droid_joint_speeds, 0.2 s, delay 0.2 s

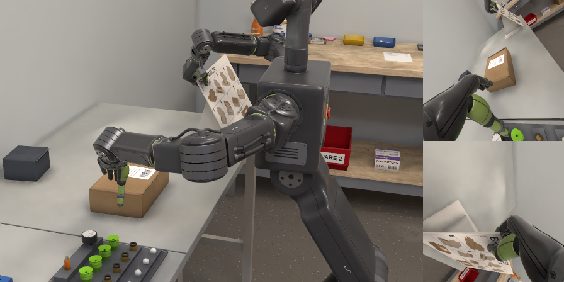R joints 96 75 -84 118 57 -107 17, 397 -458 1090, -33 -65 -69, 92 -7 -37, 0, tips 14 38 123, 19 49 125, 4 52 125, -12 55 121, -28 49 110. L joints 110 76 -118 109 -53 46 126, 426 259 1001, 6 -12 -99, -35 93 -14, 96, tips 15 12 123, 21 -104 125, 4 -106 125, -12 -107 122, -28 -104 102. Torso joints 451. Base. Camera -148 1604 1704, 22 -90 -36, -97 -25 1

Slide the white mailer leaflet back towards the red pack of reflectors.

[-0.02, -0.15, 0.04, 0.13, 0.08, -0.19, 0.27, 1.00, 0.000, 0.000, 0.000, 0.000, 0.000, 0.000, 0.000, 0.000, 0.000, 0.000, 0.000, 0.000, 0.000, 0.000, 0.000, 0.00, 0.00, 0.00, 0.00, 0.00, 0.00, 0.00, 0.00, 0.000, 0.000, 0.000, 0.000, 0.000, 0.000, 0.000, 0.000, 0.000, 0.000, 0.000, 0.000, 0.000, 0.000, 0.000, 0.000, 0.000, 0.000, 0.00]
